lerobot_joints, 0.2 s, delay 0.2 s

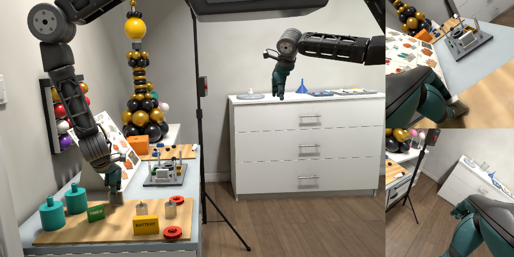R joints 5 43 -47 134 0 -83 61, 370 -139 324, 0 0 -100, 100 -1 0, 96, tips 15 -12 123, 21 106 124, 4 106 125, -13 107 122. L joints -15 70 -77 87 -72 -41 153, 103 457 50, -1 0 -100, -100 -3 1, 0, tips 15 -38 124, 16 -59 125, 6 -44 72, -10 -40 64. Torso joints 576. Base. Camera -834 117 476, 97 7 -22, 6 -100 -6
{"right_j1.pos": 4.9, "right_j2.pos": 42.7, "right_j3.pos": -47.5, "right_j4.pos": 133.8, "right_j5.pos": -0.2, "right_j6.pos": -82.5, "right_j7.pos": 60.7, "right_grip.pos": 100, "right_thumb_x.pos": 14.9, "right_thumb_y.pos": -12.0, "right_thumb_z.pos": 123.1, "right_index_x.pos": 21.1, "right_index_y.pos": 105.6, "right_index_z.pos": 124.2, "right_middle_x.pos": 3.9, "right_middle_y.pos": 106.3, "right_middle_z.pos": 125.3, "right_ring_x.pos": -12.5, "right_ring_y.pos": 106.7, "right_ring_z.pos": 121.6, "left_j1.pos": -14.9, "left_j2.pos": 69.5, "left_j3.pos": -76.8, "left_j4.pos": 87.2, "left_j5.pos": -72.0, "left_j6.pos": -41.1, "left_j7.pos": 153.3, "left_grip.pos": 0, "left_thumb_x.pos": 15.2, "left_thumb_y.pos": -37.5, "left_thumb_z.pos": 124.1, "left_index_x.pos": 16.5, "left_index_y.pos": -59.2, "left_index_z.pos": 125.1, "left_middle_x.pos": 6.5, "left_middle_y.pos": -44.1, "left_middle_z.pos": 72.1, "left_ring_x.pos": -9.7, "left_ring_y.pos": -40.1, "left_ring_z.pos": 64.0, "t1.pos": 576.2, "forward.pos": 0.0, "left.pos": 0.0, "turn_left.pos": 0.0}

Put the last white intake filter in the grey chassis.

{"right_j1.pos": 5.0, "right_j2.pos": 42.7, "right_j3.pos": -47.5, "right_j4.pos": 133.8, "right_j5.pos": -0.2, "right_j6.pos": -82.5, "right_j7.pos": 60.7, "right_grip.pos": 100, "right_thumb_x.pos": 14.9, "right_thumb_y.pos": -12.0, "right_thumb_z.pos": 123.1, "right_index_x.pos": 21.1, "right_index_y.pos": 105.6, "right_index_z.pos": 124.3, "right_middle_x.pos": 3.9, "right_middle_y.pos": 106.3, "right_middle_z.pos": 125.3, "right_ring_x.pos": -12.6, "right_ring_y.pos": 106.7, "right_ring_z.pos": 121.6, "left_j1.pos": -14.9, "left_j2.pos": 70.2, "left_j3.pos": -76.7, "left_j4.pos": 88.3, "left_j5.pos": -71.2, "left_j6.pos": -41.1, "left_j7.pos": 152.5, "left_grip.pos": 0, "left_thumb_x.pos": 17.0, "left_thumb_y.pos": -52.9, "left_thumb_z.pos": 118.2, "left_index_x.pos": 18.6, "left_index_y.pos": -42.6, "left_index_z.pos": 119.4, "left_middle_x.pos": 6.5, "left_middle_y.pos": -44.1, "left_middle_z.pos": 67.6, "left_ring_x.pos": -9.7, "left_ring_y.pos": -40.1, "left_ring_z.pos": 59.4, "t1.pos": 576.3, "forward.pos": 0.0, "left.pos": 0.0, "turn_left.pos": 0.0}
